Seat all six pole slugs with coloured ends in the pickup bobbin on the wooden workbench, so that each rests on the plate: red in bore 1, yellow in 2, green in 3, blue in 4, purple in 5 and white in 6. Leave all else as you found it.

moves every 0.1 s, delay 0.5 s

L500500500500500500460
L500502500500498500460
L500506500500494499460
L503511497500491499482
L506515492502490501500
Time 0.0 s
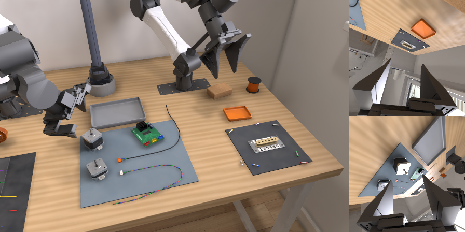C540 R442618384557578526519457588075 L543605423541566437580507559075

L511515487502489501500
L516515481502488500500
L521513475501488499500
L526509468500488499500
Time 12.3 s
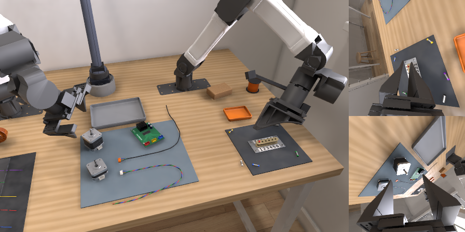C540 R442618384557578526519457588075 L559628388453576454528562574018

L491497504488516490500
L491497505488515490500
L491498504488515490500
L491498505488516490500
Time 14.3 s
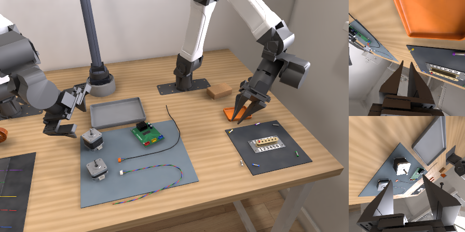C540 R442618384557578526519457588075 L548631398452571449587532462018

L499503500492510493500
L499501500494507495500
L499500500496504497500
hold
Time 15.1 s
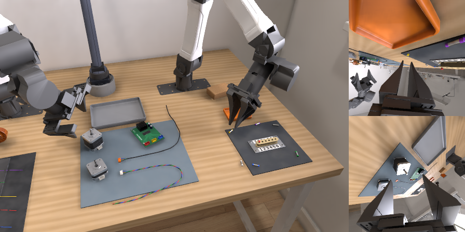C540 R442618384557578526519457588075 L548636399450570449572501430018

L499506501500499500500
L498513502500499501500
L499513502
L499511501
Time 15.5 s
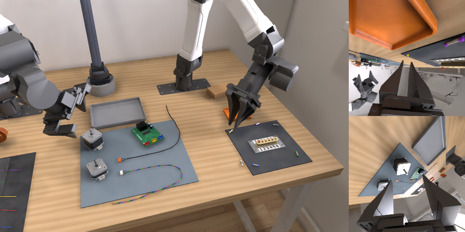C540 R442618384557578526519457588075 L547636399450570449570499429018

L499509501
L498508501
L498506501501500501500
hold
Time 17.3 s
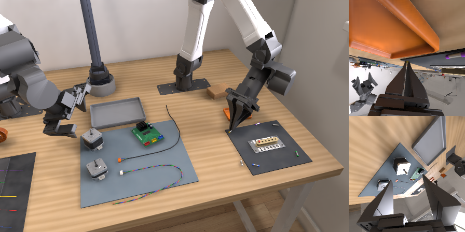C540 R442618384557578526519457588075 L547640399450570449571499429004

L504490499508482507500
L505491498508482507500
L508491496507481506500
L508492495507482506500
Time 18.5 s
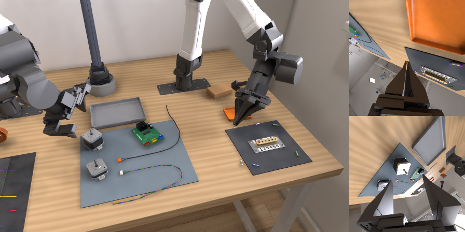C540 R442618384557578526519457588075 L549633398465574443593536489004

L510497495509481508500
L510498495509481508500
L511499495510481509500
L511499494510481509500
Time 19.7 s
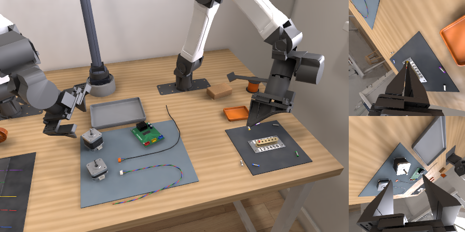C540 R442618384557578526519457588075 L559630392478584451552553568004

L510503495510481508500
L510503496510481508500
L508504496510481509500
L508504496510481509500
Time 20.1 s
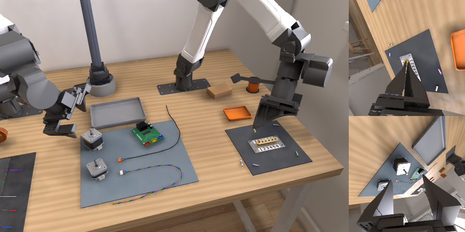C540 R442618384557578526519457588075 L562630389480587456527548583004

L508505496509481509500
L507505497509481508500
L506506498510481508500
L505506498510481508500
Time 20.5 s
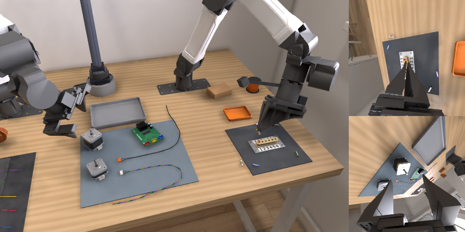C540 R442618384557578526519457588075 L564631388480590461504540592004

L504506498510481508500
L503506499510481509500
L504507499510481508500
L503507499509483507500
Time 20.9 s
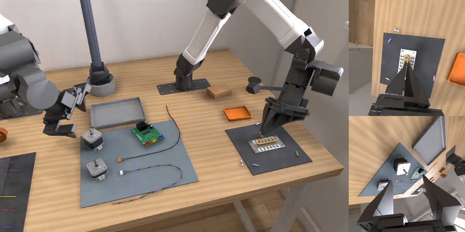C540 R442618384557578526519457588075 L566632386478592468473526593004

L503506500507486506500
L502504499505490505500
L501504499504493504500
hold
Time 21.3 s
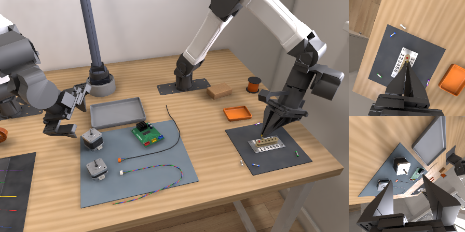C540 R442618384557578526519457588075 L567634385475593474449510585004

hold
hold
hold
hold
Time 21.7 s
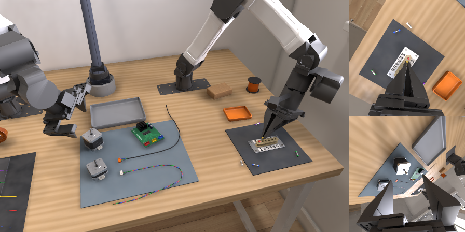C540 R442618384557578526519457588075 L567635385473593476437502578004

L497505499
L493507497500500503500
L495509500498500506500
L498509504496500510500
L498510504493501514500
L499511505492501515500
L499513505491501514500
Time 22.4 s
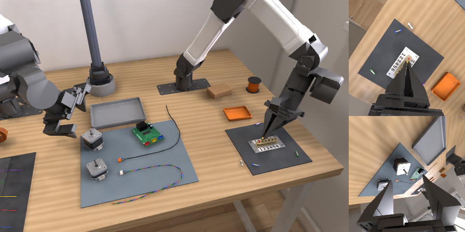C540 R442618384557578526519457588075 L566635384472593476436501577004

L500514505492501513500
L499513504496501509500
L497511503499501505500
L498510503
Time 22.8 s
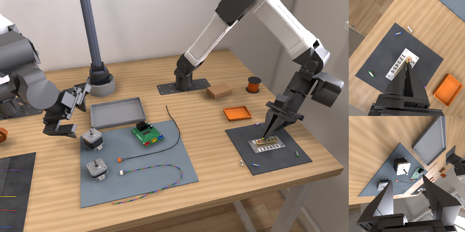C540 R442618384557578526519457588075 L567635385459585466436500577004

hold
hold
L498510503502501501514
hold
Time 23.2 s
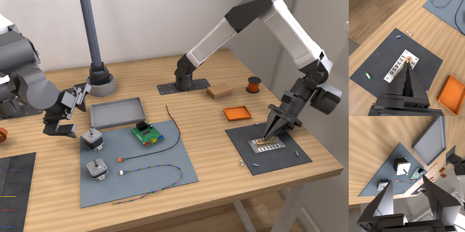C540 R442618384557578526519457588075 L567636385449575457436500577004

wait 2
L499505501500503498500
L500497499497508493500
L502492497495512488500
L504490496493514484500
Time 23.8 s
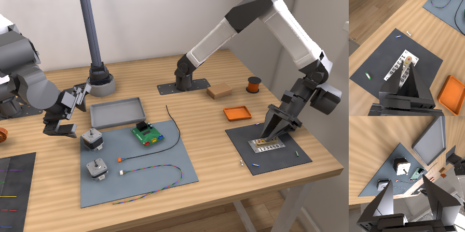C540 R442618384557578526519457588075 L566636385449575457436500577018

L506488495492515483500
L507487495492516482500
L509487495492516482500
L509488496492515483500
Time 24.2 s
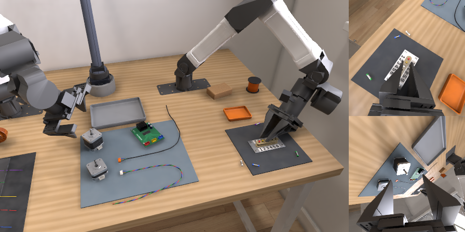C540 R442618384557578526519457588075 L566636385451577459442506581018

L509489496492515484500
L510489495493515484500
L511489494493515483500
L512489494492515483500
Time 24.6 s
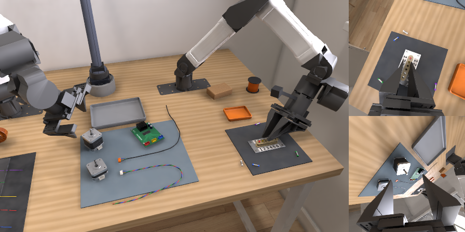C540 R442618384557578526519457588075 L568634383457581460460522589018

L512489495492515484500
L513490494493515484500
L513490494493515483500
L514491493492515483500
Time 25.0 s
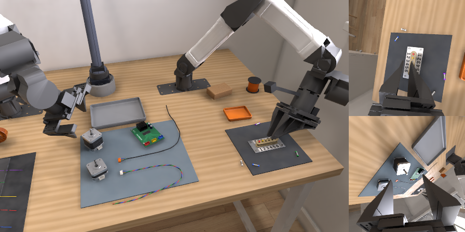C540 R442618384557578526519457588075 L571631382467585460486537592018

L514491493492515483500
L515491493493515483500
L514493494493515484500
L512495495493515484500
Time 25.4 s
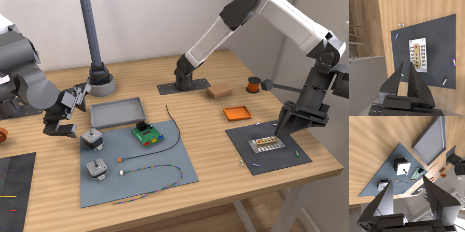C540 R442618384557578526519457588075 L575630381473587458508545589018

L511496496493515484500
L510496495492516484500
L508497495492515485500
L507498495492515486500
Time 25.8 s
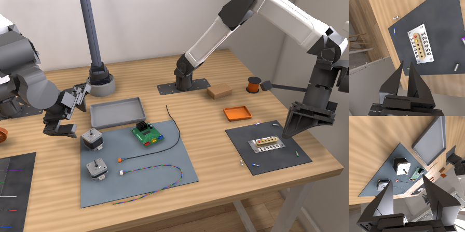C540 R442618384557578526519457588075 L580629379482587455537549579018

L507498495493516486500
L507498495492516486500
L506498495492515485500
L505498496492515485500
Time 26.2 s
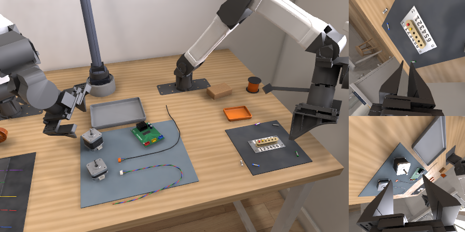C540 R442618384557578526519457588075 L584629377490585449561546565018

L506498497492515485500
L505499497492515485500
L502500497492515485500
L501500499492515485500
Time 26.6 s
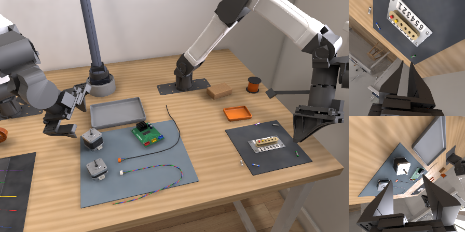C540 R442618384557578526519457588075 L587631376494582443580538547018

L501500499492515485500
L500501499492515485500
L500501500492514486500
L499500501493512488500
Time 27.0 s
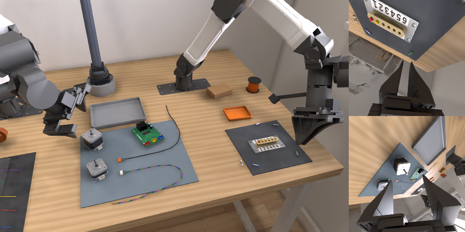C540 R442618384557578526519457588075 L590632375497578438592526529018

L500499500495509490500
L500498500496507492500
hold
hold
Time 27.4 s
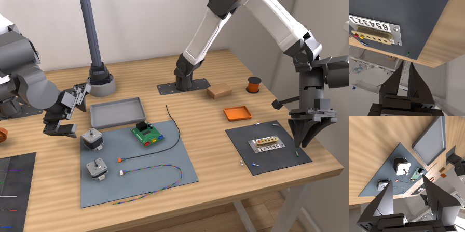C540 R442618384557578526519457588075 L590634376499573431599510509018

L500495499498501498500
hold
L500495500498501499500
hold
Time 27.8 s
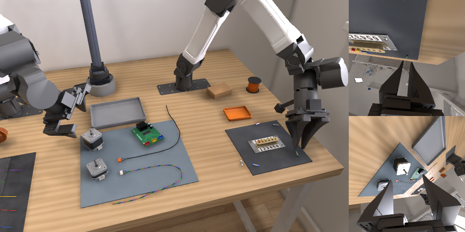C540 R442618384557578526519457588075 L590635376499569428600499497018

hold
hold
L498505499500500499500
L497513498500500500500
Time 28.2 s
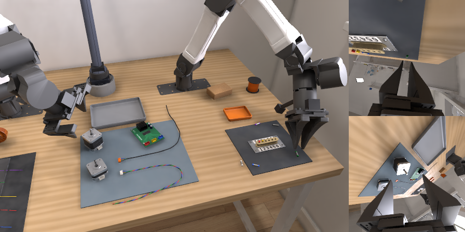C540 R442618384557578526519457588075 L590635376499569428600498497018

L499514499
L499512499
L498512501
L497513502
hold
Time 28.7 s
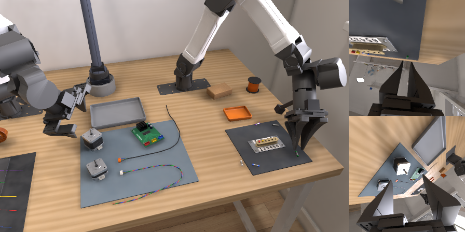C540 R442618384557578526519457588075 L589637375499569427600498497018

hold
hold
hold
hold
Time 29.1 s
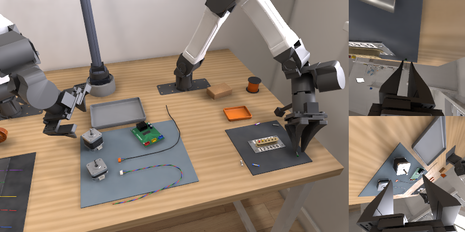C540 R442618384557578526519457588075 L590639375500568427600497497018

L497507501501500501482
hold
hold
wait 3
L498498500502495503500
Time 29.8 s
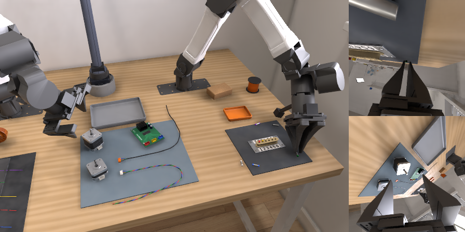C540 R442618384557578526519457588075 L590639375499568427600497497004

L498490498503490506500
L498486498504486509500
L499484498504484510500
L500482498504483509500
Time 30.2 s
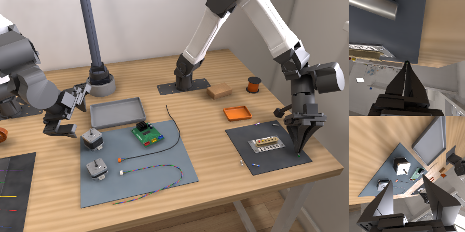C540 R442618384557578526519457588075 L590639375499568427600497497003

L498481498504482509500
L496482499504482510500
L495484500504482510500
L494485501504483510500
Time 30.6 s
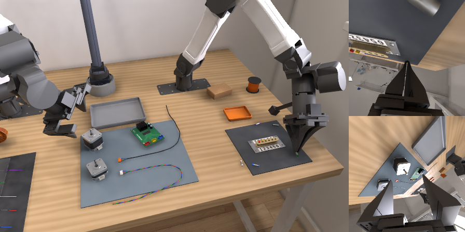C540 R442618384557578526519457588075 L588638375502572430599508511003

L493486502504483510500
L492486503504483510500
L492486503504483510500
L491487503504482510500
